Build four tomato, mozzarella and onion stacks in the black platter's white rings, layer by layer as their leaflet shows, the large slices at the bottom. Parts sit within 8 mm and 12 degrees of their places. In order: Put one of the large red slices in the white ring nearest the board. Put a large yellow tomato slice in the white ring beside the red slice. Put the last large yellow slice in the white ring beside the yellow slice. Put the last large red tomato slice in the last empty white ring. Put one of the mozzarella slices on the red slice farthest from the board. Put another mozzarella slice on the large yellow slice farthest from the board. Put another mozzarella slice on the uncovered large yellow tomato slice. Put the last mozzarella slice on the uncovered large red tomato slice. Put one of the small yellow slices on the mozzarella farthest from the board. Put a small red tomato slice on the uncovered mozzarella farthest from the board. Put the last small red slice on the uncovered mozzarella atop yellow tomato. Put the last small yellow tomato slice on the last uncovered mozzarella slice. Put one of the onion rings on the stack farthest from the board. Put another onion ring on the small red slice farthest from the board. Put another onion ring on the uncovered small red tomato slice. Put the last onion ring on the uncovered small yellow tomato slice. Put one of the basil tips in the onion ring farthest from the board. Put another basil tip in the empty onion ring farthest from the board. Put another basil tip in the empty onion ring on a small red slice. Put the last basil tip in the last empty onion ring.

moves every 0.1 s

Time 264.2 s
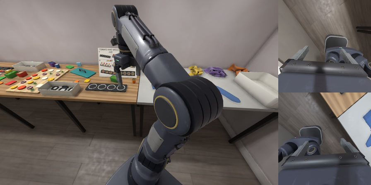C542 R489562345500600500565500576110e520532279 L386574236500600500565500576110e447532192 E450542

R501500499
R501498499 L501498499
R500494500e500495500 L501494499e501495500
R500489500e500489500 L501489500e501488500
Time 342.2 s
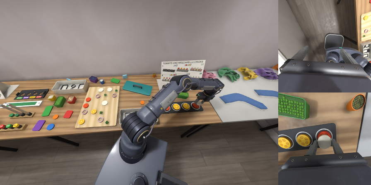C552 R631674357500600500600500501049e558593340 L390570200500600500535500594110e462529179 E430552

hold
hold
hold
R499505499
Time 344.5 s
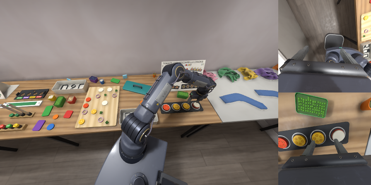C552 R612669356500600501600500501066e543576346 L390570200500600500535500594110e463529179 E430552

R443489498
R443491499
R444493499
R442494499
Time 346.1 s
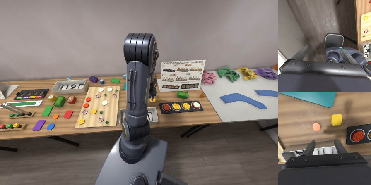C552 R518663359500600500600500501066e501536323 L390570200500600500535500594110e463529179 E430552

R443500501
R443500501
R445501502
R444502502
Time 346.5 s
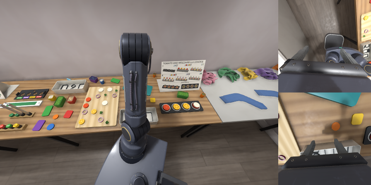C552 R493663360500600500600500501066e496536323 L390570200500600500535500594110e463529179 E430552

R443502502e471504506
R444502502
R444503502
R444504503
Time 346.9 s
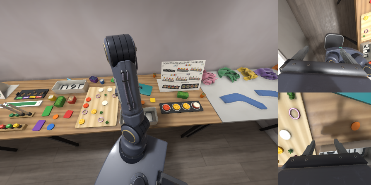C552 R466665361500600500600500501066e482539325 L390570200500600500535500594110e463529179 E430552

R444504503
R445506503
R445507503
R445510503
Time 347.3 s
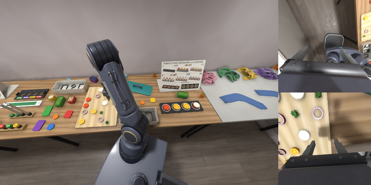C552 R441668363500600500600500501066e466544327 L390570200500600500535500594110e463529179 E430552

R448513503
R455519503
R466522502
R483521501
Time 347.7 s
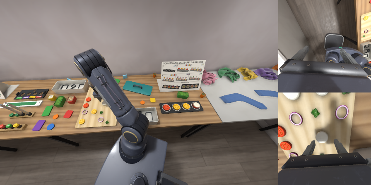C552 R424674365500600500600500501066e452554329 L390570200500600500535500594110e463529179 E430552

R494517500
R500509500
hold
hold
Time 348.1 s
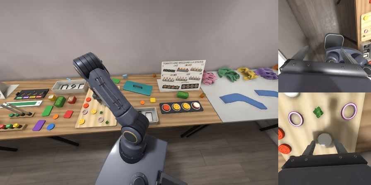C552 R420681365500600500600500501066e449557330 L390570200500600500535500594110e463529179 E430552

hold
hold
hold
R502500500
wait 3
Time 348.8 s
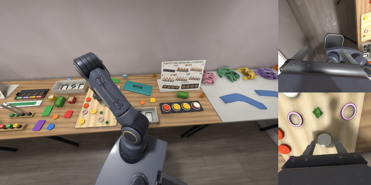C552 R421681365500600500600500501066e449557331 L390570200500600500535500594110e463529179 E430552

R501504500
R501509501
R500509501
R500505500
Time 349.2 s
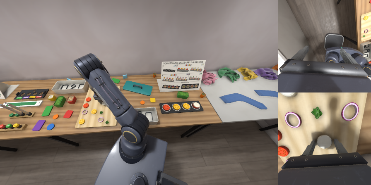C552 R421684365500600500600500501066e448559332 L390570200500600500535500594110e463529179 E430552

R500502499
hold
hold
R501499499500500500495
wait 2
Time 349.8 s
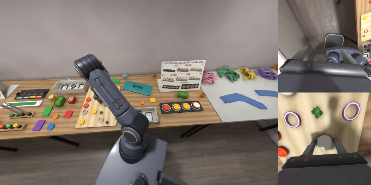C552 R421684365500600500600500501066e448560332 L390570200500600500535500594110e463529179 E430552

hold
hold
R501499500500500500495
hold
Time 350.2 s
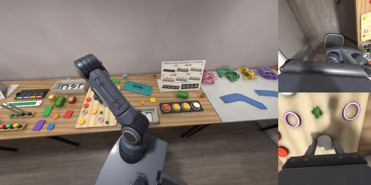C552 R421684365500600500600500501056e448560332 L390570200500600500535500594110e463529179 E430552

R501500500500500500495
hold
R500500499500500500495
hold
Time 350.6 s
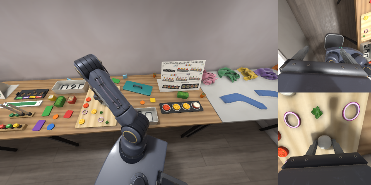C552 R421684365500600500600500501051e448560332 L390570200500600500535500594110e463529179 E430552

hold
hold
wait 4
R501498500
R502490499
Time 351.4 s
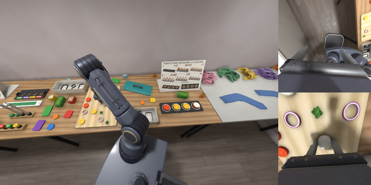C552 R421684365500600500600500501048e448560332 L390570200500600500535500594110e463529179 E430552

R505480499
R515473499
R528471499
R542475498
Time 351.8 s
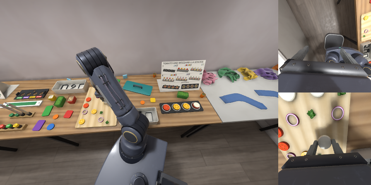C552 R429673365500600500600500501048e455552329 L390570200500600500535500594110e463529179 E430552

R551480497
R554485497
R557488497
R556491497
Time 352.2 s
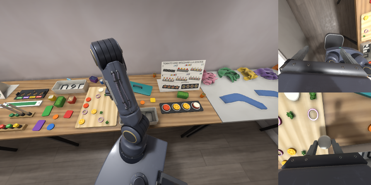C552 R453667363500600500600500501048e472542328 L390570200500600500535500594110e463529179 E430552

R557492497
R556493497
R557495497
R558495497
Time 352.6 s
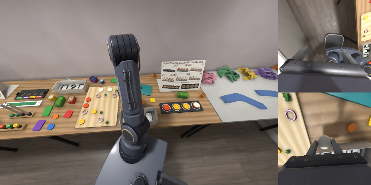C552 R477664362500600500600500501048e487538326 L390570200500600500535500594110e463529179 E430552

R557495497
R558496497
R556497497
R556498497
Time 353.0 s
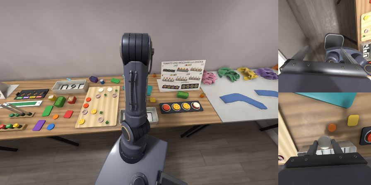C552 R501663361500600500600500501048e498536323 L390570200500600500535500594110e463529179 E430552

R557498497
R558498498
R557499498
R558500497
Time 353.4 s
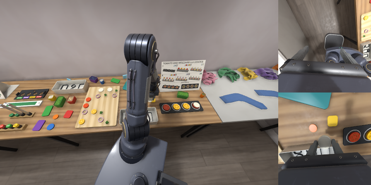C552 R526663359500600500600500500048e501537325 L390570200500600500535500594110e463529179 E430552

R557500497
R557500497
R556500497
R556500497
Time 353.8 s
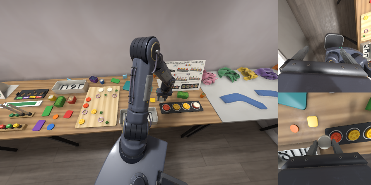C552 R550663358500600500600500501048e506543333 L390570200500600500535500594110e463529179 E430552

R558501497
R558502497
R556502497
R557503497
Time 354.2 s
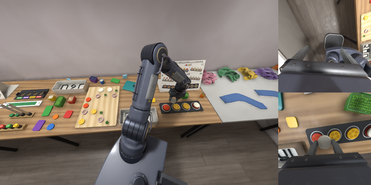C552 R575664357500600500600500501048e516552342 L390570200500600500535500594110e463529179 E430552

R556504497
R557506496
R555508497
R548511497
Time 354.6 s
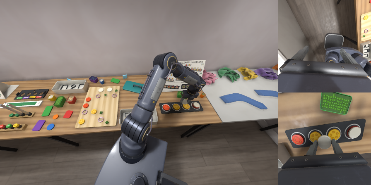C552 R599667355500600499600500501048e531565347 L390570200500600500535500594110e462529179 E430552

R538513497
R523515498
R512514499
R503508500
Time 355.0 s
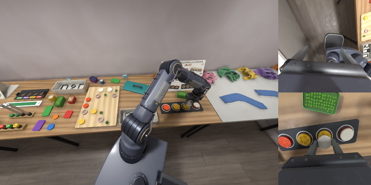C552 R608673355500600499600500501048e540575347 L390570200500600500535500594110e462529179 E430552

R500502500
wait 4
R499499499
hold
R499499499
hold
R499499499
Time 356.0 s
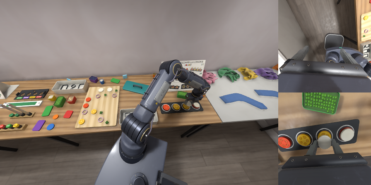C552 R608674355500600500600500501048e541575347 L390570200500600500535500594110e462529179 E430552

hold
R499502499
R499508499
R499514499
R500518499
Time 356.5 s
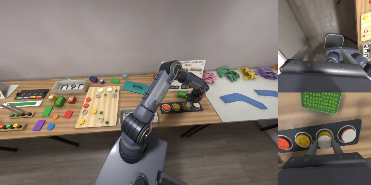C552 R607677355500600500600500501048e541577347 L390570200500600500535500594110e462529179 E430552

R500516499
R500510499
R499504500501500500518
hold
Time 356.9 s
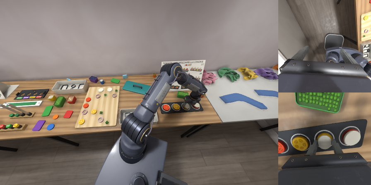C552 R607682355500600500600500501048e543580348 L390570200500600500535500594110e462529179 E430552

hold
R500499499
hold
hold
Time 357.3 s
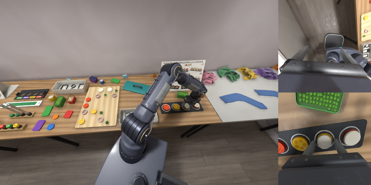C552 R608682355500600500600500501066e543580348 L390570200500600500535500594110e462529179 E430552

hold
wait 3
R498490500e495497502
R495481500
R484474503
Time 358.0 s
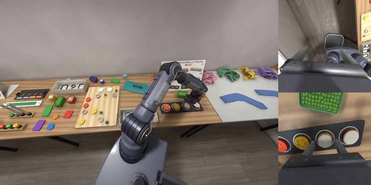C552 R607678355500600501600500501066e541578348 L390570200500600500535500594110e462529179 E430552

R472474506
R460477510
R452482512
R449486513
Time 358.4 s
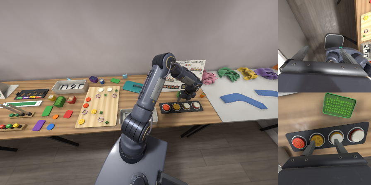C552 R591669359500600501600500501066e528565348 L390570200500600500535500594110e463529179 E430552

R447489513
R448492513
R447493514
R447494513
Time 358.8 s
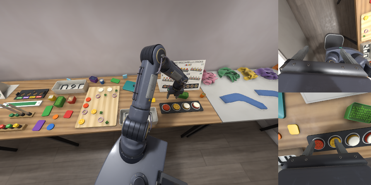C552 R569665366500600501600499501066e514554345 L390570200500600500535500594110e463529179 E430552

R447495513
R448496513
R448496513
R447497513
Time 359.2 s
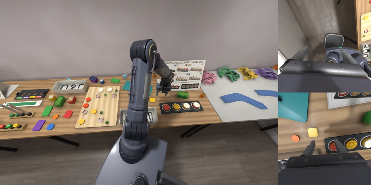C552 R546664372500600501600500501066e504547340 L390570200500600500535500594110e463529179 E430552

R447497513e478492493
R447498514e479494495
R447499514
R447499514
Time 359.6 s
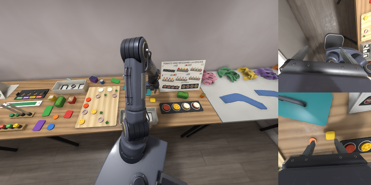C552 R523663379500600501600500501066e495545337 L390570200500600500535500594110e463529179 E430552

R447499513
R446499513
R447499513
R447500514
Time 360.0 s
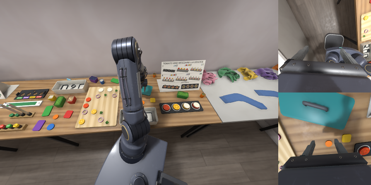C552 R501663385500600501600500501066e486545336 L390570200500600500535500594110e463529179 E430552

R447501514
R448502513
R449502513
R447502514
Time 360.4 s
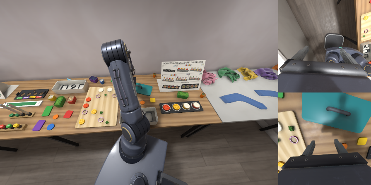C552 R478664391500600501600500501066e475548338 L390570200500600500535500594110e463529179 E430552

R447503513
R447504513
R448504513e469520504
R447506514
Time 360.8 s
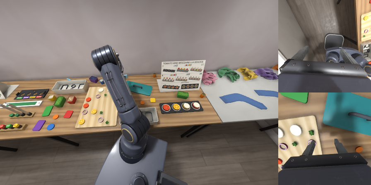C552 R455666398500600500600500501066e463555339 L390570200500600500535500594110e463529179 E430552

R450507513500500500500
R450510513
R452513513
R460519510
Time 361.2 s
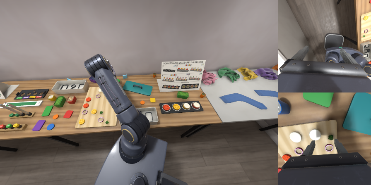C552 R433671404501600500600499501066e451567342 L390570200500600500535500594110e463529179 E430552

R471523507
R484522504
R494516501
R500508500
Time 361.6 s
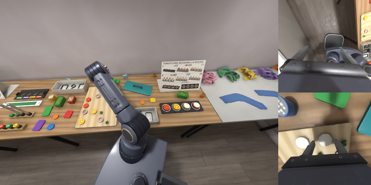C552 R424680406501600500600499501066e446577345 L390570200500600500535500594110e464529179 E430552

hold
hold
hold
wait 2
R501499500
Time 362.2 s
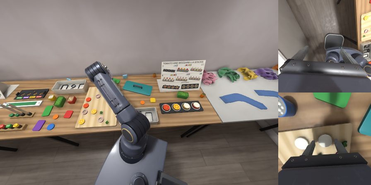C552 R424681406500600500600500501066e446578345 L390570200500600500535500594110e463529179 E430552

R502499500
hold
hold
hold
R501504497
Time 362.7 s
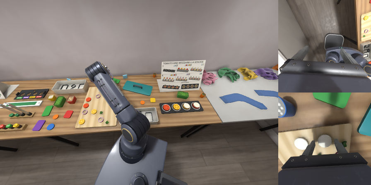C552 R425681406500600500600500501066e446578345 L390570200500600500535500594110e463529179 E430552

R502509496
R502509497
R501505499
R500502499
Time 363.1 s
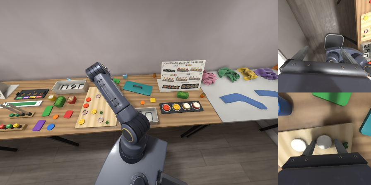C552 R425684406500600500600500501066e446579346 L390570200500600500535500594110e463529179 E430552

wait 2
R500499499500500500495
hold
R501499499
hold
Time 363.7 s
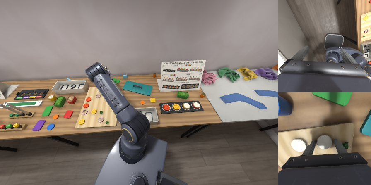C552 R425685406500600500600500501061e446579346 L390570200500600500535500594110e463529179 E430552

R501499499500500500495
hold
R500499499500500500495
hold
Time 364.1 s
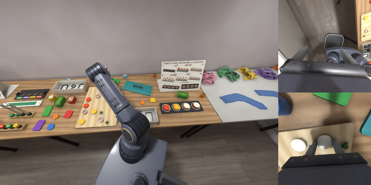C552 R425685406500600500600500501053e446579346 L390570200500600500535500594110e463529179 E430552

R500499499500500501495
hold
R501499500500500500500
hold
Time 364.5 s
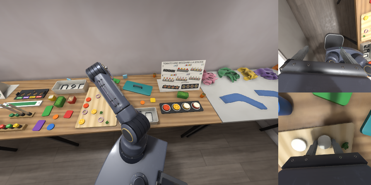C552 R425685406500600500600500501049e446579346 L390570200500600500535500594110e463529179 E430552

R501499499
hold
hold
hold
R501490499
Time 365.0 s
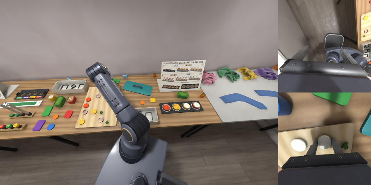C552 R425684405500600500600500501049e446579346 L390570200500600500535500594110e463529179 E430552

R504480498
R514471495
R525470491
R537474488
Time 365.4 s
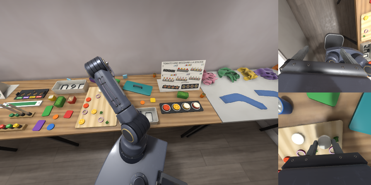C552 R433673403500600500600500501049e450569343 L390570200500600500535500594110e463529179 E430552

R545479485
R551484484
R553487483
R553490483
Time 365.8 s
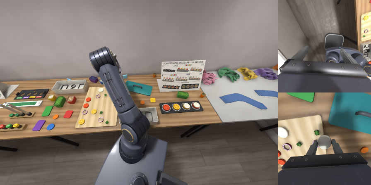C552 R451667397500600500600500501049e462556339 L390570200500600500535500594110e463529179 E430552

R552492483
R552493483
R553494483
R554495483
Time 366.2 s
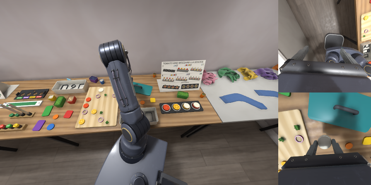C552 R476664389500600500600500501049e475548337 L390570200500600500535500594110e463529179 E430552

R552495483
R552496482
R553497482
R553497483
